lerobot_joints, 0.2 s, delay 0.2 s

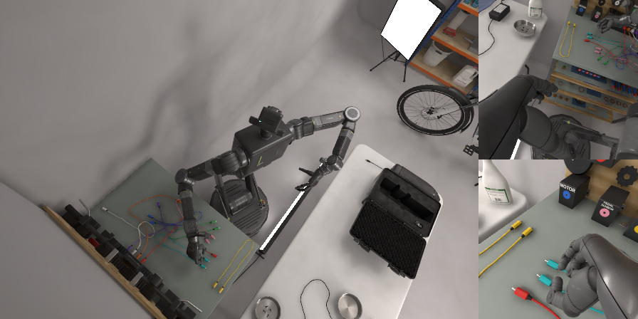R joints -31 36 44 111 50 -62 44, 305 -535 68, 33 38 -86, 61 -78 -11, 4, tips 18 33 104, 18 61 105, 6 43 73, -10 40 65, -21 39 58. L joints -54 108 47 133 132 -45 16, 235 134 258, -63 -41 -66, -71 65 27, 96, tips 15 12 123, 21 -106 124, 4 -106 125, -13 -107 122, -28 -104 102. Torso joints 394. Base. Camera 539 -696 1720, -35 35 -87, 53 84 13
{"right_j1.pos": -31.2, "right_j2.pos": 35.7, "right_j3.pos": 43.6, "right_j4.pos": 111.2, "right_j5.pos": 50.4, "right_j6.pos": -61.9, "right_j7.pos": 44.4, "right_grip.pos": 4, "right_thumb_x.pos": 17.8, "right_thumb_y.pos": 33.3, "right_thumb_z.pos": 104.2, "right_index_x.pos": 18.4, "right_index_y.pos": 60.5, "right_index_z.pos": 105.3, "right_middle_x.pos": 6.3, "right_middle_y.pos": 43.2, "right_middle_z.pos": 72.9, "right_ring_x.pos": -9.6, "right_ring_y.pos": 40.1, "right_ring_z.pos": 64.9, "right_little_x.pos": -21.3, "right_little_y.pos": 39.2, "right_little_z.pos": 58.2, "left_j1.pos": -54.0, "left_j2.pos": 108.4, "left_j3.pos": 47.1, "left_j4.pos": 133.3, "left_j5.pos": 132.1, "left_j6.pos": -44.6, "left_j7.pos": 15.7, "left_grip.pos": 100, "left_thumb_x.pos": 15.0, "left_thumb_y.pos": 12.0, "left_thumb_z.pos": 123.1, "left_index_x.pos": 21.1, "left_index_y.pos": -105.7, "left_index_z.pos": 124.2, "left_middle_x.pos": 4.0, "left_middle_y.pos": -106.2, "left_middle_z.pos": 125.3, "left_ring_x.pos": -12.5, "left_ring_y.pos": -106.9, "left_ring_z.pos": 121.5, "left_little_x.pos": -28.1, "left_little_y.pos": -104.4, "left_little_z.pos": 102.2, "t1.pos": 394.4, "forward.pos": 0.0, "left.pos": 0.0, "turn_left.pos": 0.0}

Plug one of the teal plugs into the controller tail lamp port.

{"right_j1.pos": -28.8, "right_j2.pos": 39.7, "right_j3.pos": 42.6, "right_j4.pos": 98.5, "right_j5.pos": 61.4, "right_j6.pos": -58.9, "right_j7.pos": 32.8, "right_grip.pos": 10, "right_thumb_x.pos": 17.7, "right_thumb_y.pos": 29.3, "right_thumb_z.pos": 106.6, "right_index_x.pos": 17.2, "right_index_y.pos": 64.6, "right_index_z.pos": 107.6, "right_middle_x.pos": 6.1, "right_middle_y.pos": 43.2, "right_middle_z.pos": 74.6, "right_ring_x.pos": -9.7, "right_ring_y.pos": 40.3, "right_ring_z.pos": 65.8, "right_little_x.pos": -21.0, "right_little_y.pos": 39.2, "right_little_z.pos": 58.8, "left_j1.pos": -54.0, "left_j2.pos": 108.4, "left_j3.pos": 47.1, "left_j4.pos": 133.3, "left_j5.pos": 132.1, "left_j6.pos": -44.7, "left_j7.pos": 15.7, "left_grip.pos": 100, "left_thumb_x.pos": 15.0, "left_thumb_y.pos": 12.0, "left_thumb_z.pos": 123.1, "left_index_x.pos": 21.1, "left_index_y.pos": -105.7, "left_index_z.pos": 124.2, "left_middle_x.pos": 4.0, "left_middle_y.pos": -106.2, "left_middle_z.pos": 125.3, "left_ring_x.pos": -12.5, "left_ring_y.pos": -106.9, "left_ring_z.pos": 121.5, "left_little_x.pos": -28.1, "left_little_y.pos": -104.4, "left_little_z.pos": 102.2, "t1.pos": 394.4, "forward.pos": 0.0, "left.pos": 0.0, "turn_left.pos": 0.0}
